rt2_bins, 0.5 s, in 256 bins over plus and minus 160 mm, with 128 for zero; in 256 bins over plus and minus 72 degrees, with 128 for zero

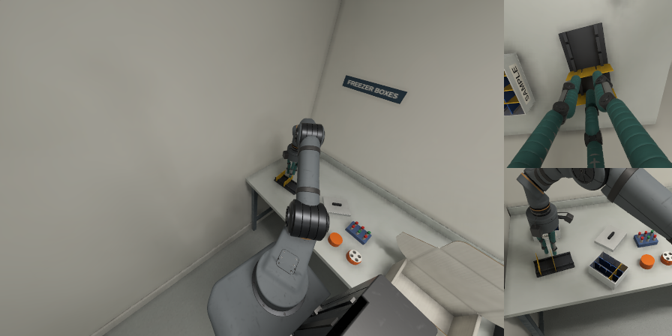R 473 -463 102, 0 0 -100, -65 76 0, 24. Base. Camera 8 124 860, 59 -38 -71, -54 -84 0

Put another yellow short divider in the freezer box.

0 128 128 102 127 129 129 207 128 128 128
